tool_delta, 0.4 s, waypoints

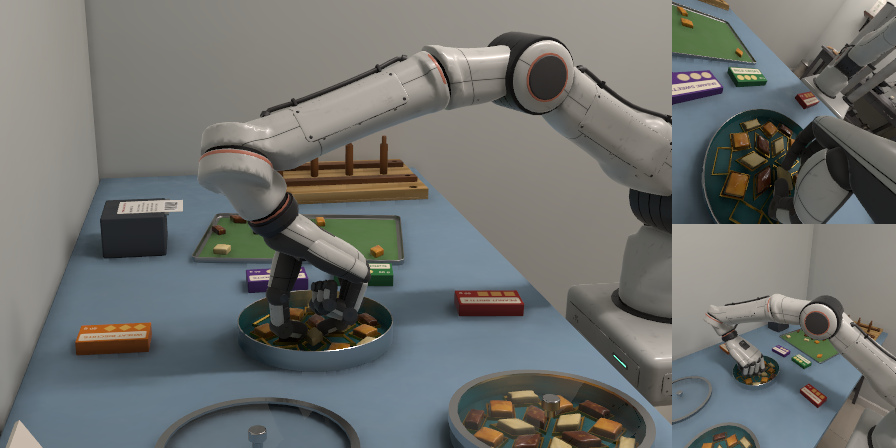R -29 511 1122, -7 100 -2, 88 7 46, 6, tips 25 46 155, 26 83 157, 9 63 92, -15 59 82, -31 58 74. Base. Camera 526, 0 30 96, 100 0 0

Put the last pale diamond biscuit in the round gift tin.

R500501504501499500505t500496500i500505500m500500501r500500501l500499501 B500500500
